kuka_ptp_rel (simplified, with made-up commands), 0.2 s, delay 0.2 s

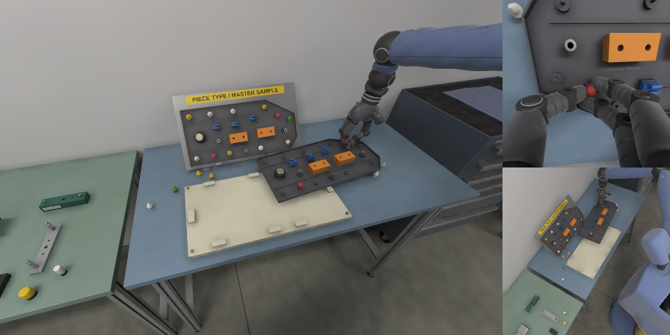R joints 112 46 -123 84 -72 22 23, 852 -431 56, -3 11 -99, -23 97 11, 0, tips 0 -11 174, 15 18 177, -15 -1 173. Torso joints 640. Head -2 43. Camera 140 -9 594, 73 -2 -69, -3 -100 0

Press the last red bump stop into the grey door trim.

PTP_REL {A1 0.06, A2 0.01, A3 0.03, A4 0.01, A5 -0.09, A6 0.03, A7 -0.02}
SET_thumb({thumb_x 0.0, thumb_y 4.7, thumb_z -2.6})
SET_index({index_x 0.0, index_y -3.6, index_z -2.5})
SET_middle({middle_x 0.0, middle_y -3.3, middle_z -2.0})
